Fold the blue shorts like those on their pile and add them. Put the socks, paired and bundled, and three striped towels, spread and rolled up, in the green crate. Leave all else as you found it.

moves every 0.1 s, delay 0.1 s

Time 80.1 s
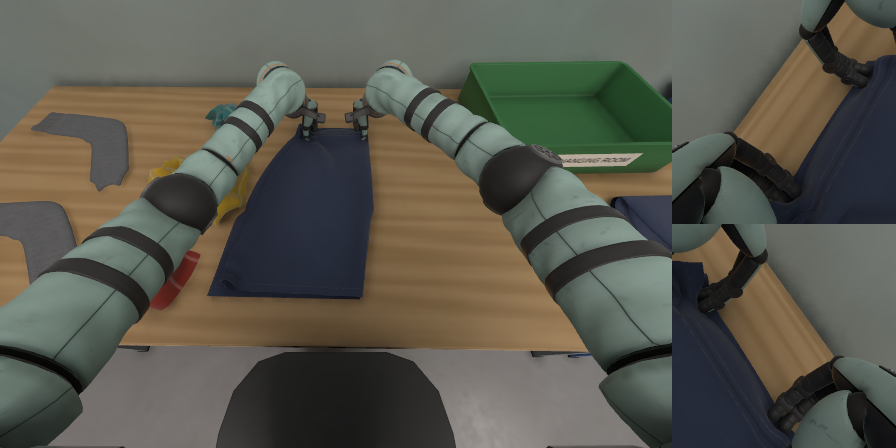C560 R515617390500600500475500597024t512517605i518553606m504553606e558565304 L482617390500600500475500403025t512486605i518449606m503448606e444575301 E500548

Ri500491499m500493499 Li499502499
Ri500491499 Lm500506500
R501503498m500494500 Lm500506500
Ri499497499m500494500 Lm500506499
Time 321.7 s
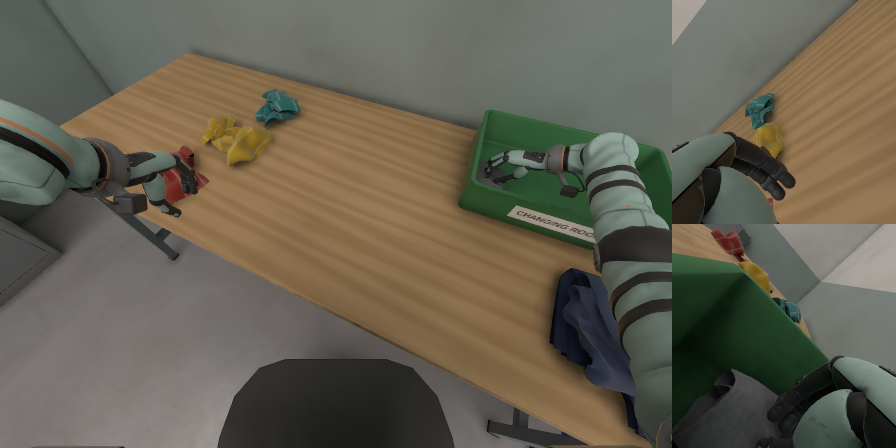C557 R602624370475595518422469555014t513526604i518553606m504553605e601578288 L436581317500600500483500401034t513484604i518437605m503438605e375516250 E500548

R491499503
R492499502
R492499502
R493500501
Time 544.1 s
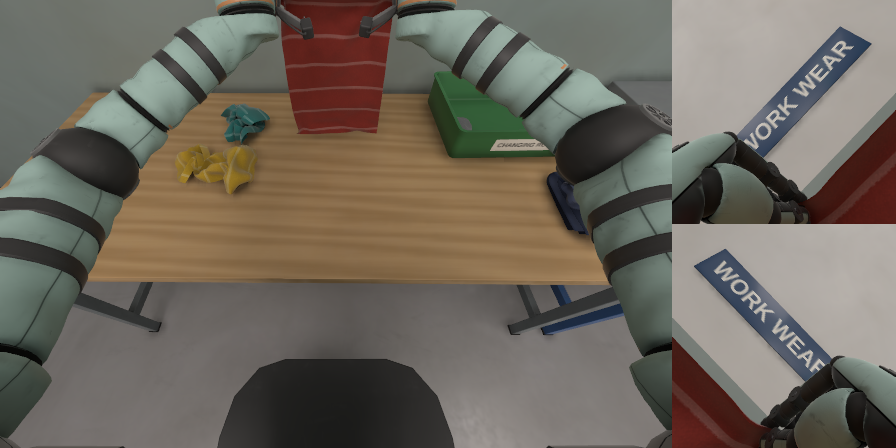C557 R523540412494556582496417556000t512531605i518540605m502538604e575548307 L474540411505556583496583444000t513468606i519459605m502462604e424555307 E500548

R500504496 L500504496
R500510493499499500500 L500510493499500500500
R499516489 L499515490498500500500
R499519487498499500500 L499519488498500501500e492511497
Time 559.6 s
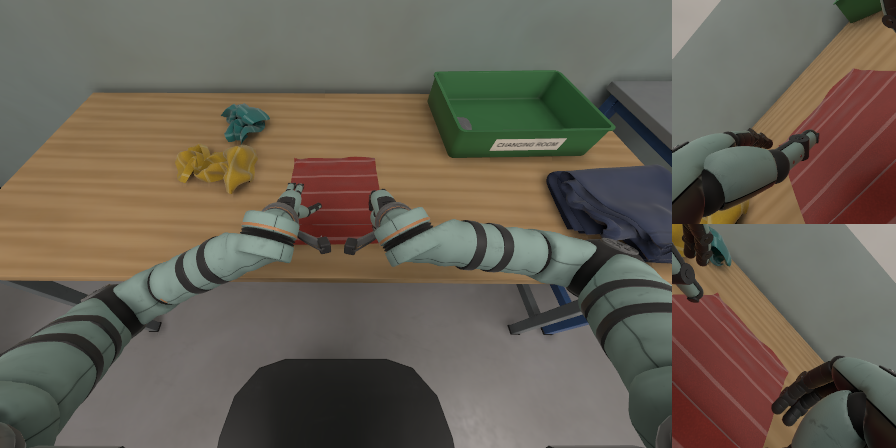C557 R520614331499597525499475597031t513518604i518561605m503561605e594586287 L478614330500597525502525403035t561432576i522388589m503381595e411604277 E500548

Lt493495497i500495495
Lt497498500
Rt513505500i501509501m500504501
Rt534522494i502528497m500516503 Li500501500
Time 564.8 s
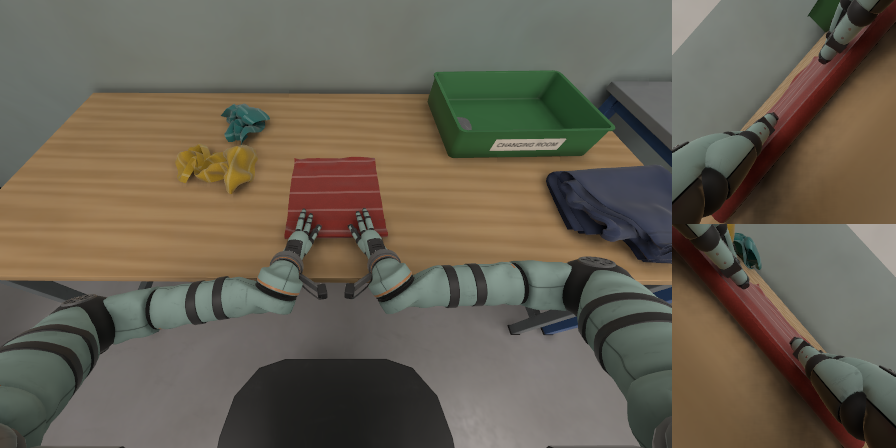C557 R517641327496593535488464593025t546587563i522621581m504629586e594592283 L479641327503593536492536407024t547413563i522382585m503371586e403603272 E500548

R500498504 L500498505
R500498502
hold
L500499499
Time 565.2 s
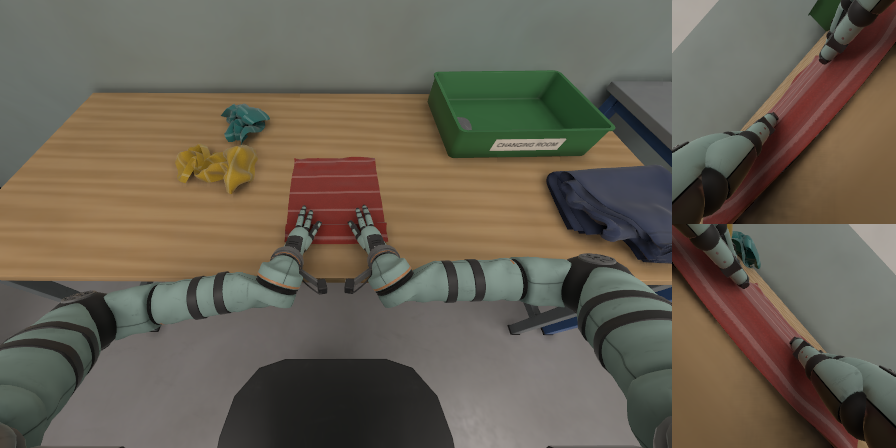C557 R517641329496593535488465593025t546587563i522621581m504629586e594592284 L479641329503593536492536407024t547413563i522382585m503371586e403602273 E500548

hold
hold
R500490498 L500490498
R500481497e503492504 L500481498500500499500e497495504
R499473496500499501500e505489506 L500474496500501499500e496492506
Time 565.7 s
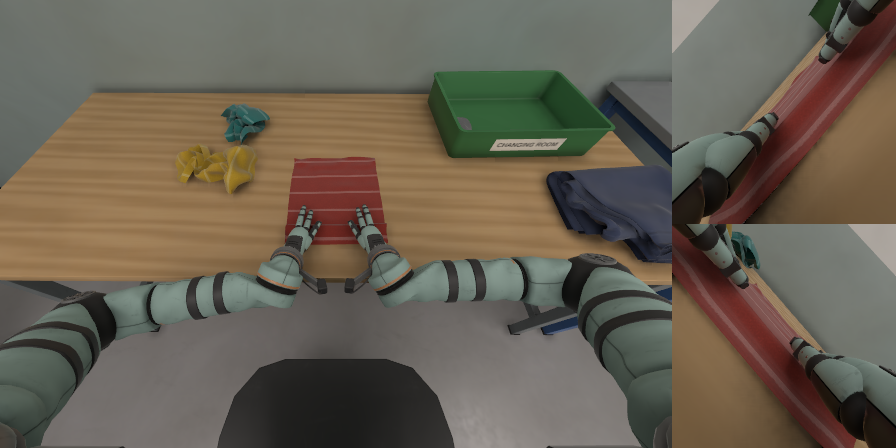C557 R517639329496593535489464593025t546587563i522621581m504629586e594591284 L479639328503593536492536407024t547413563i522382585m503371586e403602273 E500548

R500469495500497500500e507487506 L499470495499503500500e495492506
R501472494497493498500e510481507 L499472494497507502500e491487508
R501477494495489497500e512473509 L499476493494511503500e488479511
R502479492494487497500 L497479492493512503500e485475511
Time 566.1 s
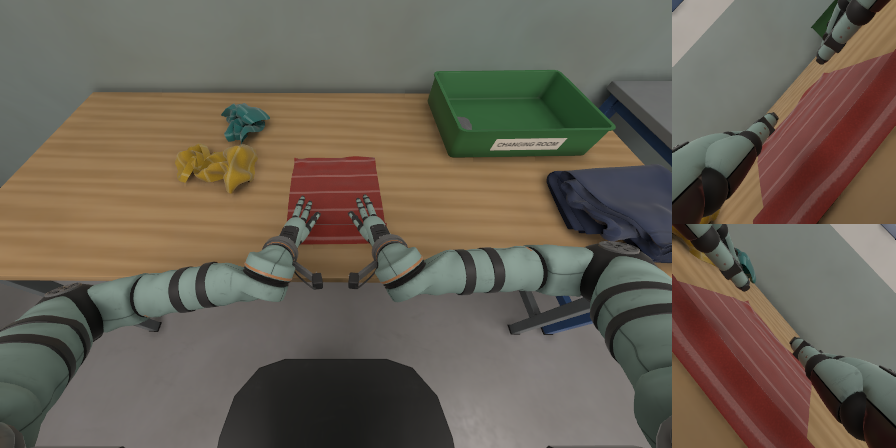C557 R517628327495594533483466593025t546587563i522621581m504629586e597585286 L479628327504594534486534407024t547413563i522382585m503371586e400598275 E500548

R503480490493487497500 L497480491493513503500
R504481489493487497500 L496481489493514503500
R505482488493487497500 L495482488493513503500
R506483486493487496500 L494484486493513503500
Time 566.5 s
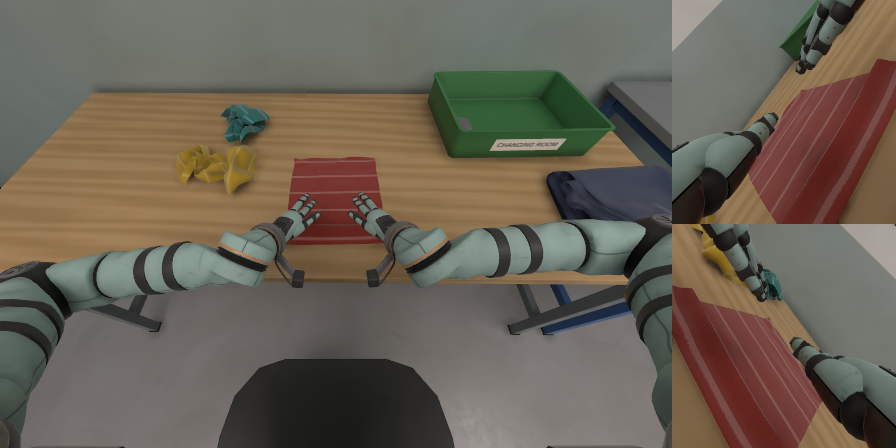C557 R518620323494597523463476590025t546587563i522621581m504629586e604572288 L477620322505597523466523409024t547413563i522382585m503371586e393587279 E500548

R507485485493487496500 L494485485493513503500
R508487484493487497500 L493487484493513503500
R508489483493487497500 L492489483493513503500
R509492482493486497500 L492491481493513503500
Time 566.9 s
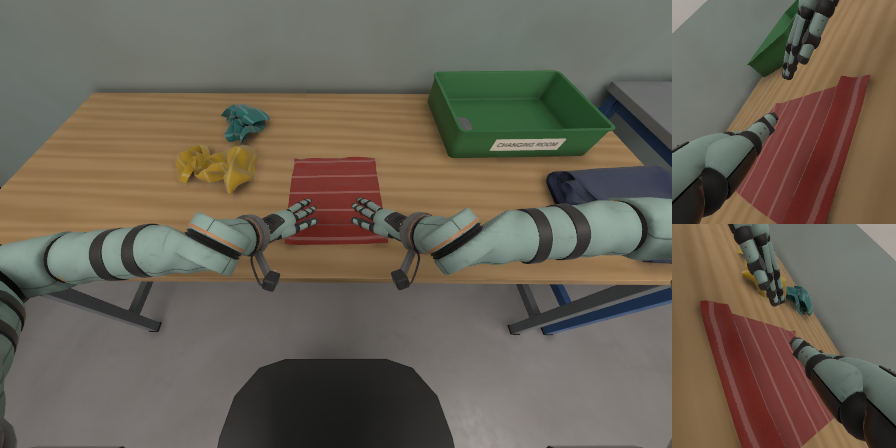C557 R521614317496599513447486584025t546587563i522621581m504629586e610560287 L475614317504599513450514414024t547413563i522382585m503371586e387576280 E500548

R509494481493487497500 L492493481493513503500
R508496484495490497500 L493496484494510502500
R506498489496493498500 L495498489496507501500
R503499494 L497499494
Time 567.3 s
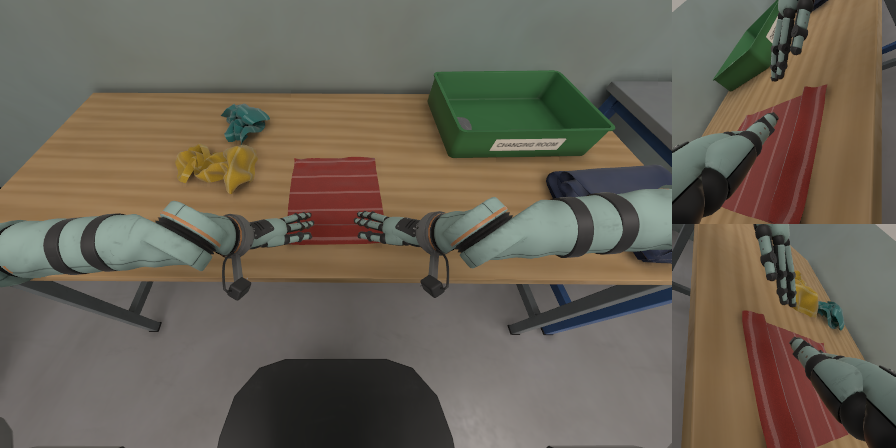C557 R525611309499600503430497571025t546587563i522621581m504629586e614552284 L471611308501600502433502426024t547413563i522382585m503371586e381567278 E500548

hold
R500499499
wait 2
Lt509507503i500501501m500502502
Lt519528517i498511510m500509508
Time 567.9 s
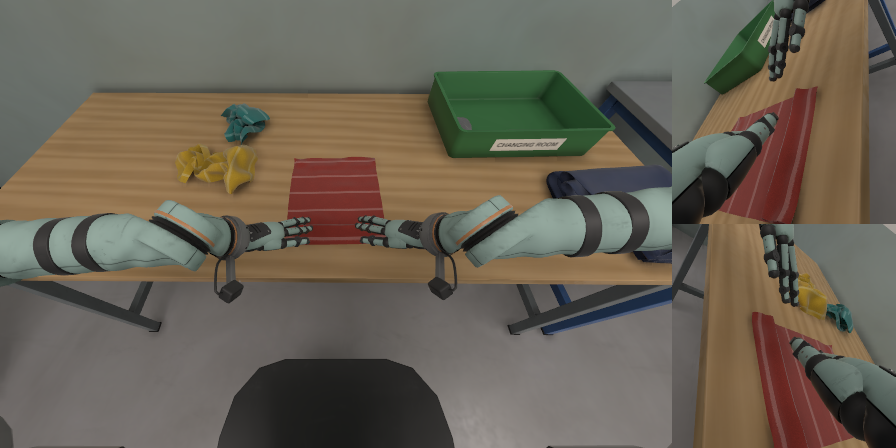C557 R526611307500600501428499569025t546587563i522621581m504629586e615551283 L470611307501600500431501428024t547413563i522382585m503371586e380566277 E500548

Lt512553532i497521516m500521515
Lt485573538i496522514m500533516
Lt452575527i497519510m500530512
hold
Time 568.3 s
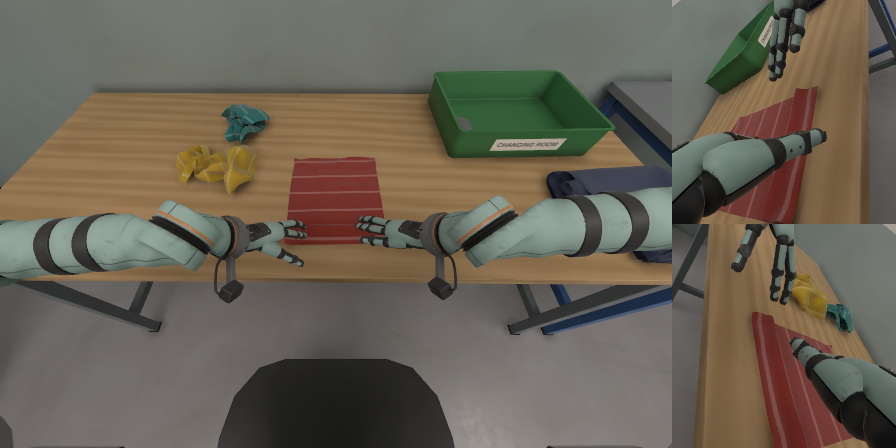C557 R526611307500600501428499569025t546587563i522621581m504629586e615551283 L470611307501600500431501428049t562457591i519400599m503391600e380566277 E500548

Lt468529500
Lm500503500
Lt494505498
Lt497502499
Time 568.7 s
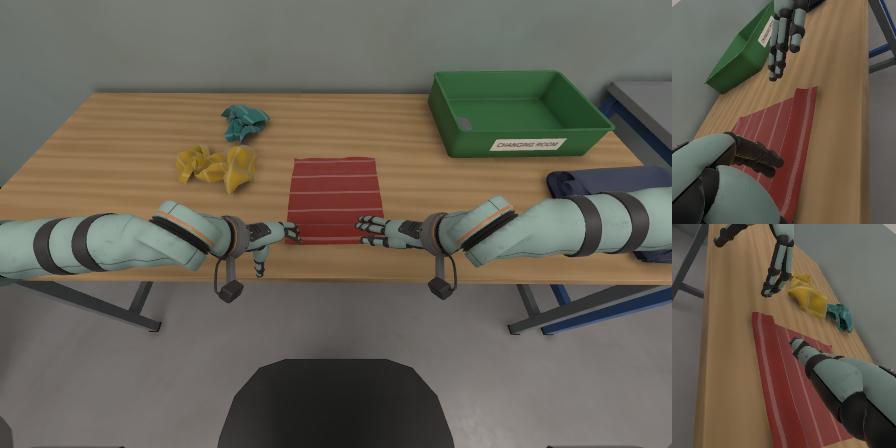C557 R526611307500600501428499569025t546587563i522621581m504629586e615551283 L470611307501600500431501428081t516509604i518411604m503410606e380566277 E500548

hold
Ri500499501
Rt509494503i500495505m500498502
Rt519473517i498486513m500489510
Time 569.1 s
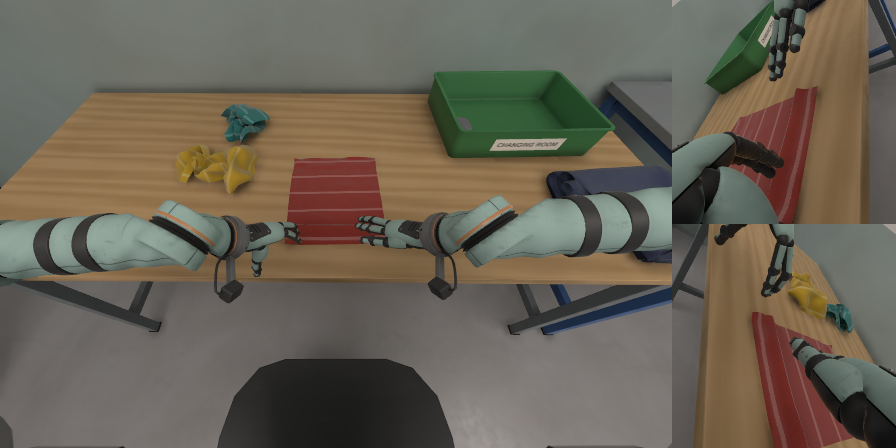C557 R526611307500600501428499569025t546587563i522621581m504629586e615551283 L470611307501600500431501428081t513511603i518411604m503411605e380566277 E500548

Rt513447532i497480516m500479515
Rt484427539i497478515m500469516
Rt452424527i498482509m500471511
Rt453448512
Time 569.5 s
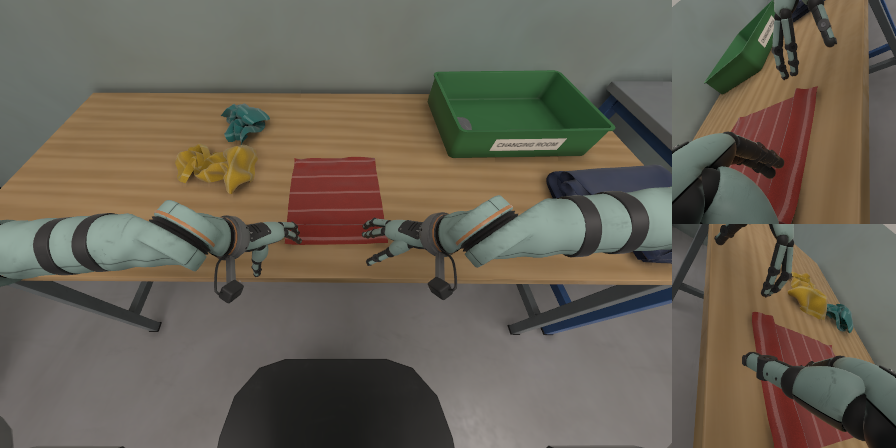C557 R526611307500600501428499569049t562543592i519600599m504609600e615551283 L470611307501600500431501428081t513511603i518411604m503411605e380566277 E500548

Rt469470500i499495502
hold
Rt495495498
hold
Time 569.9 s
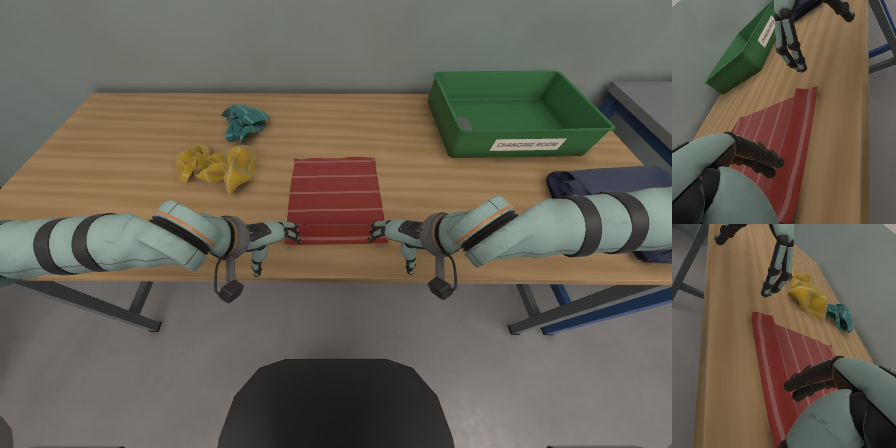C557 R526611307500600501428499569081t516491604i518589604m504590605e615551283 L470611307501600500431501428081t513511603i518411604m503411605e380566277 E500548

hold
B503500500
B513500500
B527500500
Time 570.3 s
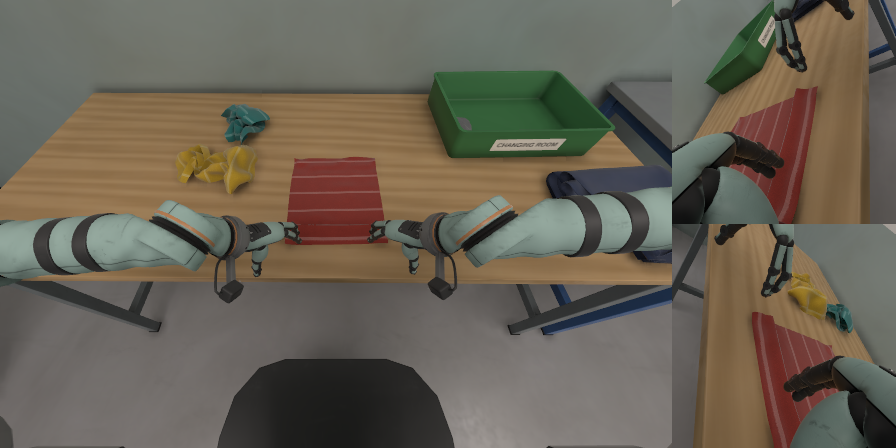C557 R526611308500600501428499569081t513490603i518589604m504590605e615551284 L470611307501600501431501428081t513511603i518411604m503411605e380566278 E500548

B539500500
B546500500
B547500500
B541500500
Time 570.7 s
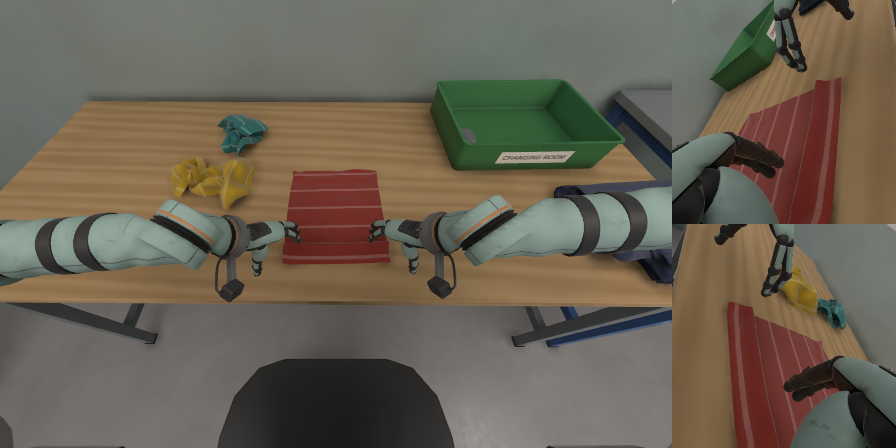C556 R526611308500600501428499570081t513490603i518589604m504590605e615551287 L471611307501600501431501428081t513511603i518411604m503411605e381566282 E500548

B530500500
B515500500
hold
hold
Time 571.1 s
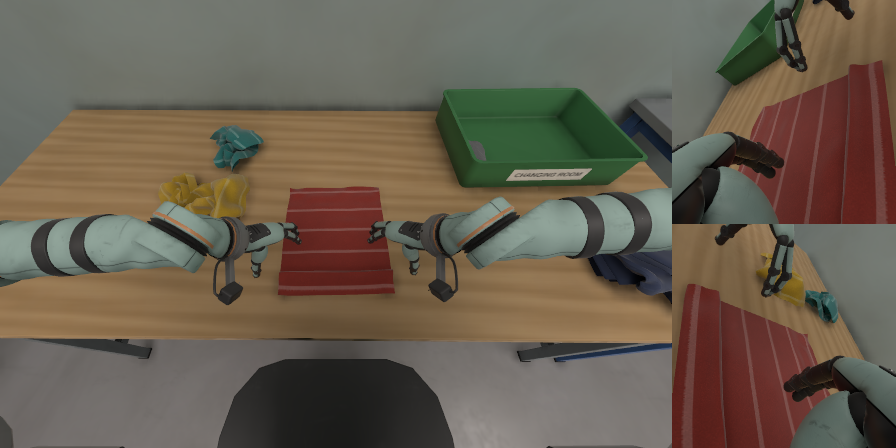C557 R526611306500600500428500569081t513490603i518589604m504590605e615550280 L470611305501600500431501428081t513511603i518411604m503411605e380566274 E500548

hold
hold
hold
hold
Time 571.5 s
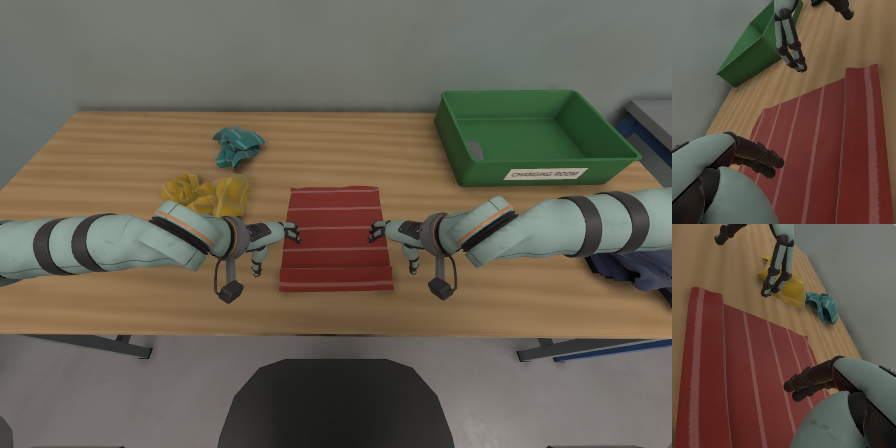C557 R526611308500600501428499570081t513490603i518589604m504590605e615551284 L471611307501600501431501428081t513511603i518411604m503411605e381566278 E500548

hold
hold
hold
hold
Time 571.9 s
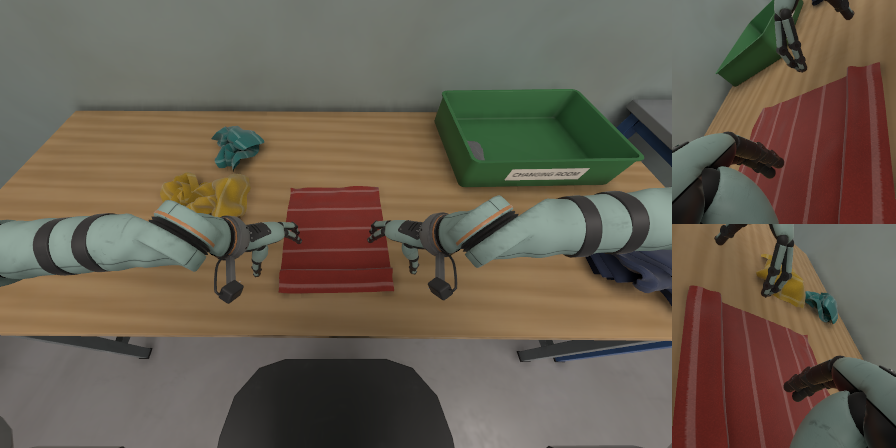C557 R526611307500600501428499569081t513490603i518589604m504590605e615551283 L470611306501600500431501428081t513511603i518411604m503411605e380566277 E500548

hold
hold
hold
hold
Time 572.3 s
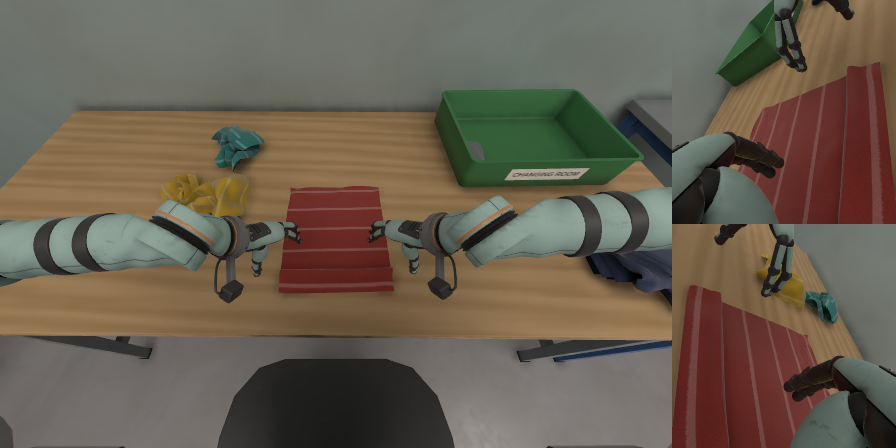C557 R526611307500600501428499569081t513490603i518589604m504590605e615551283 L471611307501600500431501428081t513511603i518411604m503411605e380566277 E500548

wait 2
R498500498500496500500t500509502i500494501m500497500 L502500498500504500500t500492501i500507501m500503500
R496502496500492500500t500514502i500488501m500491500 L503502496500508500500t500486501i500512501m500509500
R495505494500489500500t500517501i500485501m500488500 L505504494500511500500t500484501i500515501m500512500
R494506492500487500500t500513500i500488500m500489500 L506506492500513500500t500486500i500513500m500512500
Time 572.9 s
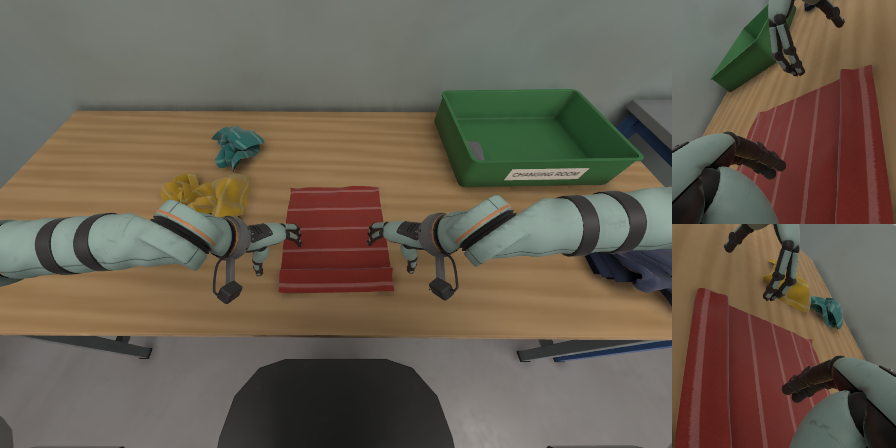C557 R525612307500600501425499566081t513493604i518585605m504589605e615551283 L471612306501600500428501431081t513507604i517415605m503412605e380566277 E500548

R493506492500485500500t500511500i500488500m500488500 L507506492500515500500t500487500i500512500m500512500
R493506492500485500500i500489500m500488500 L507506492500515500500t500493500i500511500m500512500
R494506492500485500500t500508500i500495500m500488500 L506507493500515500500t500494500i500505500m500512500
R494507492500485500500i500495500m500495500 L506506492500515500500t500496500i500504500m500505500
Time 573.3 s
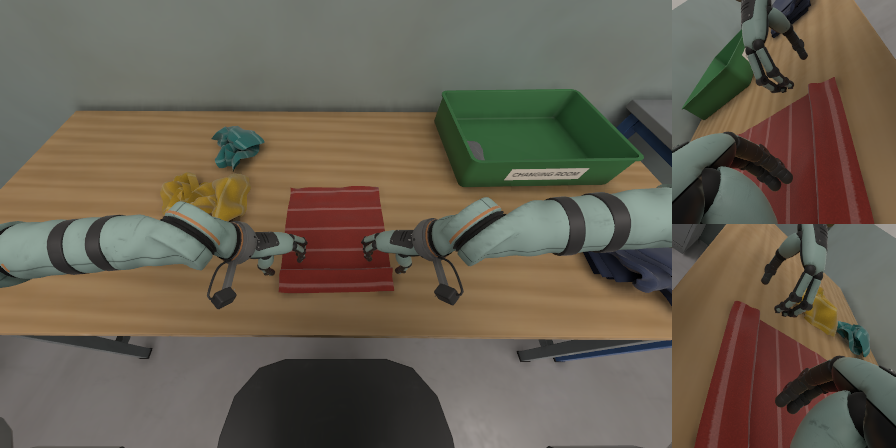C557 R522615304500600501412499547047t513511605i518567605m504572606e613552285 L474615303500600500414500449045t513488604i517433605m503429605e381567278 E500548

R493507492500485500500m499495500 L507506492500515500500m500505500
R493506492500485500500i500496500m500499500 L507506492500515500500t500495500i500505500m500501500
R493506492500485500500t500510498i500492499m500495499 L506507492500515500500t500499500i500501500m500502500
R493506493499486500500t500502500i500498500m500499500 L506506493500515500500t500495500i500504500m500502500
